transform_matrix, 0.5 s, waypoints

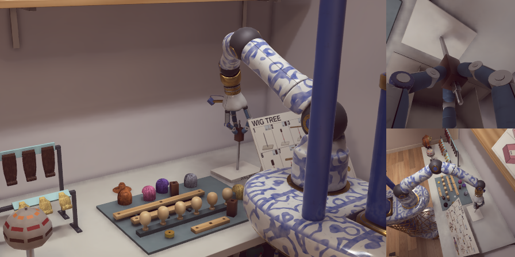R 625 -207 178, 0 -22 -98, 7 -97 22, 21, tips 0 -15 146, 18 9 146, -19 8 146. Base. Camera -736 964 747, 78 -55 -30, -58 -82 1
matrix: 0.998 0.067 0.003 0.625 0.066 -0.974 -0.217 -0.207 -0.012 0.217 -0.976 0.178; gripper: 0.021; thumb: 0.000 -0.015 0.146; index: 0.018 0.009 0.146; middle: -0.019 0.008 0.146
base: 0.000 0.000 0.000

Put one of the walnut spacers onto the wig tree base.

matrix: 0.998 0.063 0.032 0.624 0.070 -0.850 -0.522 -0.206 -0.006 0.523 -0.852 0.127; gripper: 0.006; thumb: 0.000 -0.011 0.145; index: 0.005 0.003 0.140; middle: -0.005 0.004 0.140
base: 0.000 0.000 -0.001
